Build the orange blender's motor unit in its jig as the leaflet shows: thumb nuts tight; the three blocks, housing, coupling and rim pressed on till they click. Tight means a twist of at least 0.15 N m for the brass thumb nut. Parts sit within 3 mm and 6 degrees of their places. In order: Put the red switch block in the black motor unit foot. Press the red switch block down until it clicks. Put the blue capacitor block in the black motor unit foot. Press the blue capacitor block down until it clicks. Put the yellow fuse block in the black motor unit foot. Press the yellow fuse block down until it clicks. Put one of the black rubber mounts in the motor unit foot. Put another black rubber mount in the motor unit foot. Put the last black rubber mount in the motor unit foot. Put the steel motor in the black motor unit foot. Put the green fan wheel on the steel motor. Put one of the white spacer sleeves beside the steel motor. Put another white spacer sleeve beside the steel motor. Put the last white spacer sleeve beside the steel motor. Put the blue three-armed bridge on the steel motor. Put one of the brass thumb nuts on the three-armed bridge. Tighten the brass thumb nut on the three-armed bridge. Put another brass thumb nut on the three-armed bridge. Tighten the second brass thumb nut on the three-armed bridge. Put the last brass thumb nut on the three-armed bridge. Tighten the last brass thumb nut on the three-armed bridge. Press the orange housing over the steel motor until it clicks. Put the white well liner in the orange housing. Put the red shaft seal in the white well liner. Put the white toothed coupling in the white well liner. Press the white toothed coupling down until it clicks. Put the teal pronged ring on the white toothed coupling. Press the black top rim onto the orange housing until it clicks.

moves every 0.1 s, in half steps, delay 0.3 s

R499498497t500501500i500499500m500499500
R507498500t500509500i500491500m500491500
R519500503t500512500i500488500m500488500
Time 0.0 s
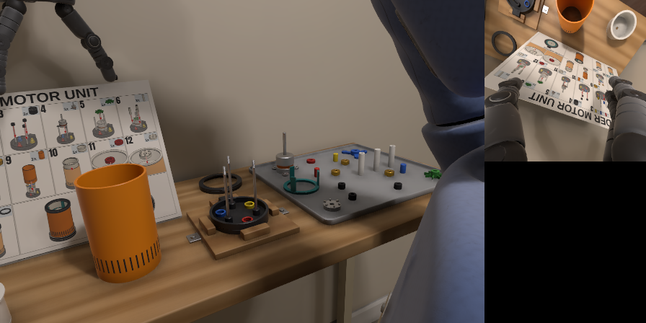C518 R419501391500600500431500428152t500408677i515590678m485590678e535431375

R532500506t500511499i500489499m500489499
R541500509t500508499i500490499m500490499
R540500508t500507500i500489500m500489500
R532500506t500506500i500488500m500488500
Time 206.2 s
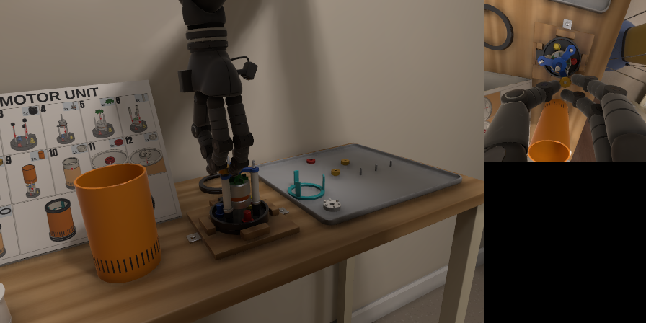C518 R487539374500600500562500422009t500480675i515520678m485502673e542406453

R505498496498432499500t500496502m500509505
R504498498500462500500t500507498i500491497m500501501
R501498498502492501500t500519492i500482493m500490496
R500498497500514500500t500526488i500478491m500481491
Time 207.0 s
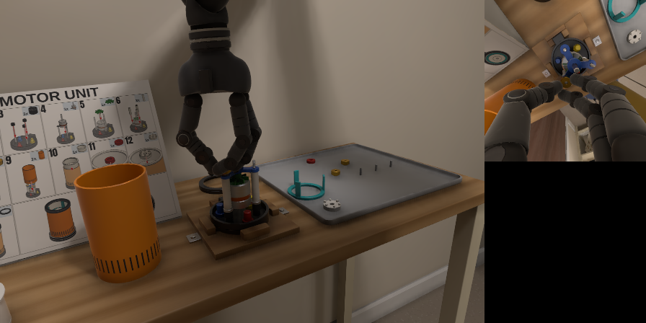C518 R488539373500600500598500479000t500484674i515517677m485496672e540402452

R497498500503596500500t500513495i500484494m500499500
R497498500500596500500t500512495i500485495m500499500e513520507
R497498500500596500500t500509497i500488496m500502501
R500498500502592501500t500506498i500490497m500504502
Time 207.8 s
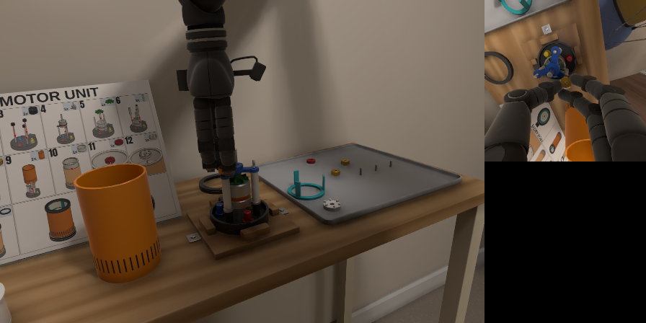C518 R487539375500600500500500400003t500482675i515517678m485498674e543410454

R499498494500482500500t500498499i500503500m500501499e500492500
R500500493500454500500t500498500i500504500m500503500
R501498491500426500500i500502500e494486495
R500494493500410500500i500499500e492480494
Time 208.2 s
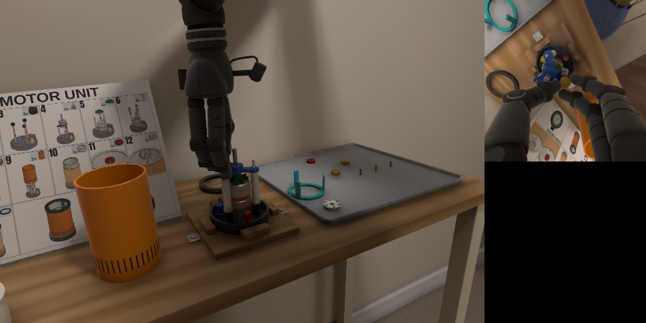C518 R487539375500600500484500401005t500481675i515519678m485498673e544411455

R501498491500406500500
R504500491500406500500i500499500m500511502e495486496
R505498494500406500500t500501501m500515503e497478498
R504496495498408499500e498476499
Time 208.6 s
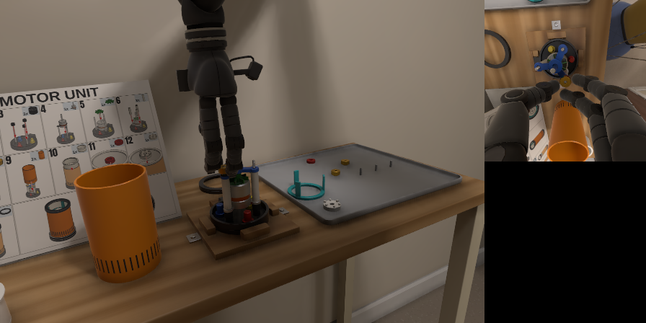C518 R487539374500600500540500408010t500479675i515520678m485501674e542408454

R505496496498412499500m500509502
R506498495500422500500t500503500i500496500m500502502
R505500496500450500500t500503499i500497499m500500501
R501496498500480500500t500513495i500490496m500491497
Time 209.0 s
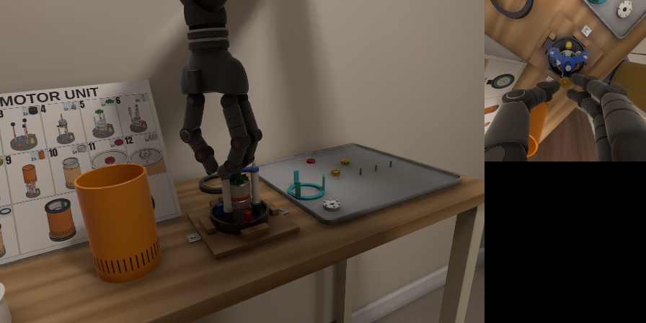C518 R488539373500600500591500458015t500479676i515520678m485514676e540403452

R500496497500504500500t500523489i500482492m500482492
R498498496500526500500t500525488i500480492m500482492
R497496498500556500500i500478491e506510502
R497496498502582501500t500522489i500475490m500493498
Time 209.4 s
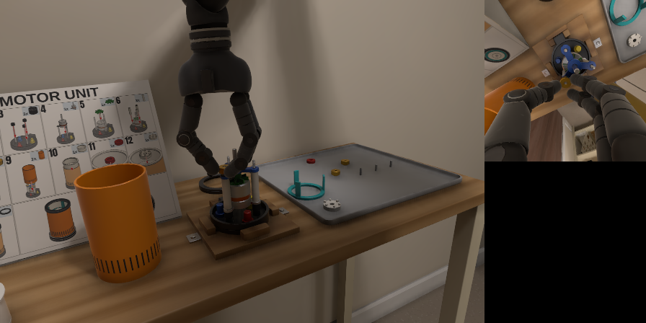C518 R488539373500600500599500487010t500483676i515518677m485512676e540401452

R497498498502592501500t500520491i500477491m500497500
R496498499500594500500t500517492i500480492m500500501e513520509
R497498500500596500500t500515494i500481493m500502501
R497498500502596501500t500512495i500484494m500503501
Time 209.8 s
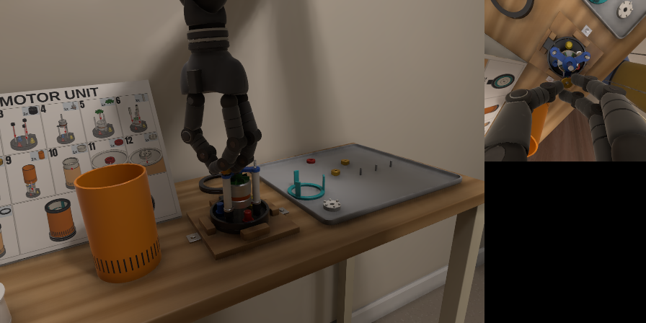C518 R487539373500600500582500443000t500486674i515519678m485498671e540403452

R497498500502592501500t500509496i500486495m500505502
R499498502500588500500t500508497i500488496m500506503e510516507
R498498499500572500500t500505498i500492498m500502501
R500498497502542501500t500501500i500499500m500498499
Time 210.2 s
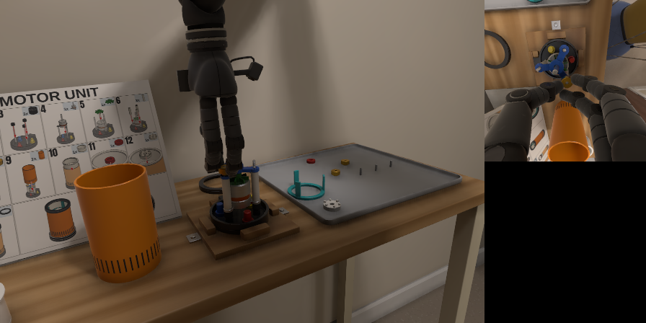C518 R487539374500600500531500405002t500485675i515519678m485500672e543408454

R500498497502512501500t500500499i500502500
R499498494500490500500t500499500i500503500m500500499
R499498494500466500500t500499499i500504500m500502500
R500498493500434500500i500502500m500502500
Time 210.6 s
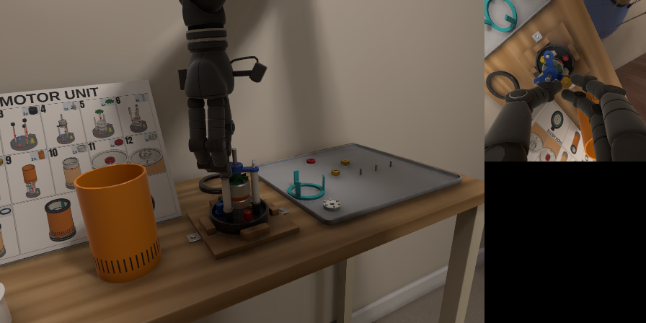C518 R487539375500600500480500402006t500483676i515519678m485503673e544411455

R500498490500412500500i500499500e490486493
R501498491500406500500e490478493
R504496491500406500500e495478496
R504496491500406500500t500502499i500499500e497482498
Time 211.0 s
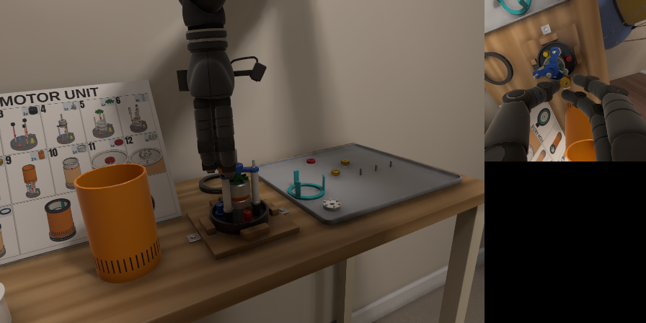C518 R487539375500600500516500401011t500480676i515522678m485504673e544410455

R505498494498406499500e498482499
R506498495498410499500
R506498495500416500500
R505498496500438500500
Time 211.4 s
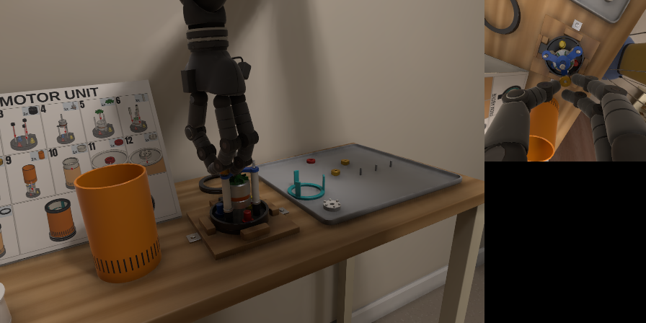C518 R487539373500600500578500437009t500481675i515520678m485504673e541405453

R502498497500468500500
R502498497500488500500
hold
hold
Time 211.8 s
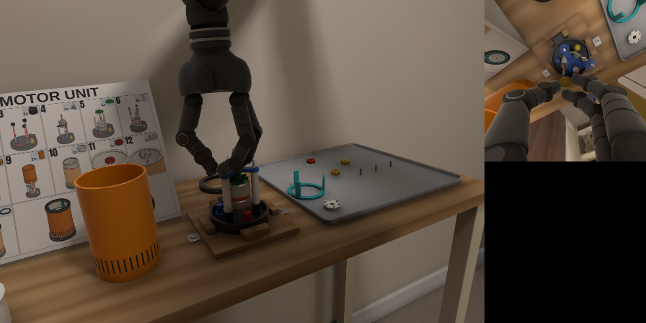C518 R488539373500600500599500486009t500481675i515520678m485504673e540402452

Rt500502500
R501498498t500498501i500496500m500511505
Rt500501500i500497499m500508504
Rt500511495i500490496m500499500
Rt500523490i500483493m500485494
R500498497500502500500t500521491m500486494
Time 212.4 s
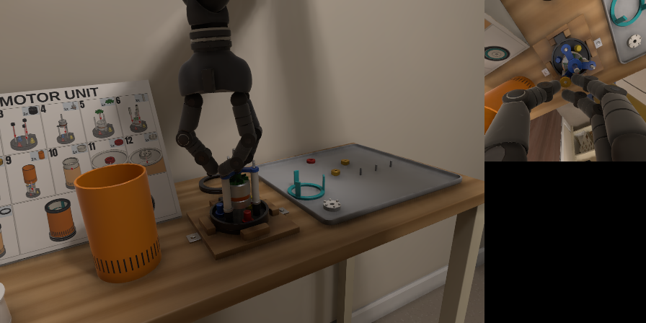C518 R489539373500600500599500489010t500480676i515520678m485506674e540401452

R500498497500512500500t500521490i500481492m500489495
R500498497500528500500t500520490i500478491m500494497e503502500
R498498499503556500500t500521490i500476490m500494498
R497498498503582500500t500518492i500479492m500497499
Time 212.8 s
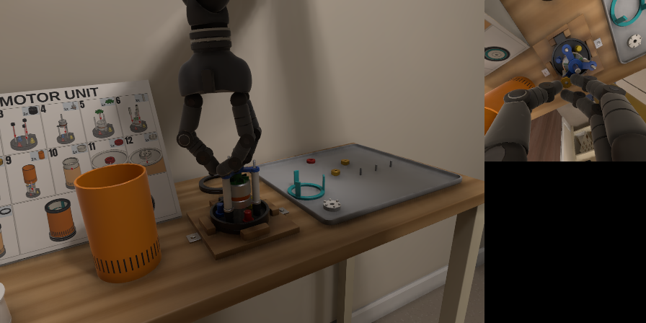C518 R488539373500600500599500489002t500485674i515518678m485500672e540402452

R496498499500592500500t500516493i500480492m500499500
R497498500500594500500t500514494i500483494m500500501e516524512
R499498502502596501500t500513495i500485495m500501501
R497498500502596501500t500511495m500502501e509520509
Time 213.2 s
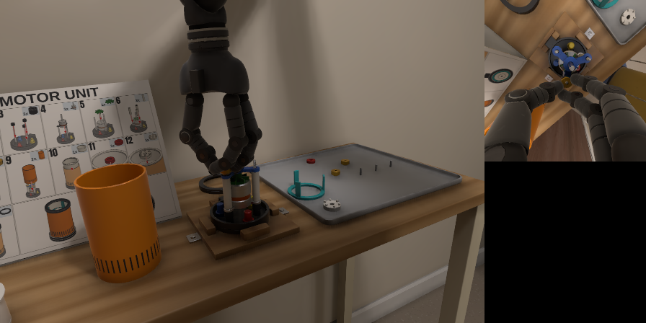C518 R488539373500600501587500450000t500485674i515518678m485497671e540404452

R497500500500594500500t500509496i500487495m500503501
R497500500500588500500t500508497i500489496m500504502
R500498500502572501500t500505498i500493498m500502501e511518505
R500498497502544501500t500501500i500499500m500499500
